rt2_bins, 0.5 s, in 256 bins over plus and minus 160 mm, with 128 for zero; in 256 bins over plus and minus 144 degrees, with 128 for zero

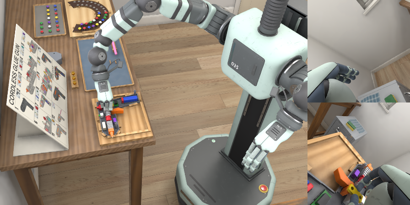R 538 -265 47, -3 0 -100, 38 93 -1, 3, tips 15 28 91, 15 48 92, 5 38 53, -8 36 47. L 419 309 305, 0 0 -100, -100 0 0, 81, tips 13 10 103, 18 -89 104, 3 -89 105, -11 -90 102. Base. Camera 1007 569 1096, -44 -53 -73, -80 60 4

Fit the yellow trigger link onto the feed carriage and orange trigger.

0 128 128 121 128 128 128 255 128 128 128 128 128 128 128 128 128 128 128 128 128 128 128 128 128 128 0 128 128 128 128 128 128 128 128 128 128 128 128 128 128 128
